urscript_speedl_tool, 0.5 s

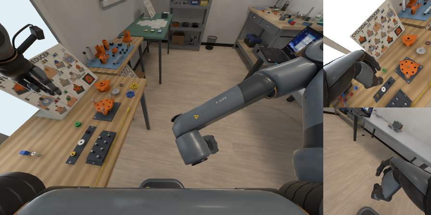R 164 481 173, -10 97 23, 98 5 19, 12, tips 17 27 107, 26 66 109, 6 43 75, -13 40 66. L -398 273 299, 25 97 -2, 88 -23 -42, 20, tips 16 -28 124, 25 -65 124, 6 -65 124, -13 -41 66. Base. Camera 557, 0 78 62, 100 0 0

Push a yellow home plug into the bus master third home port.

speedl(in_tool([0.000, 0.000, 0.000, 0.00, 0.00, 0.00]), a=5) # right
rq_move(225) # right
set_thumb([0.000, 0.000, 0.000]) # right
set_index([0.000, 0.000, 0.000]) # right
set_middle([0.000, 0.000, 0.000]) # right
set_ring([0.000, 0.000, 0.000]) # right
speedl(in_tool([-0.001, -0.001, 0.000, 0.00, 0.00, 0.00]), a=5) # left
rq_move(203) # left
set_thumb([0.000, 0.000, 0.000]) # left
set_index([0.000, 0.000, 0.000]) # left
set_middle([0.000, 0.000, 0.000]) # left
set_ring([0.000, 0.000, 0.000]) # left
set_base([0.000, 0.000, 0.167])
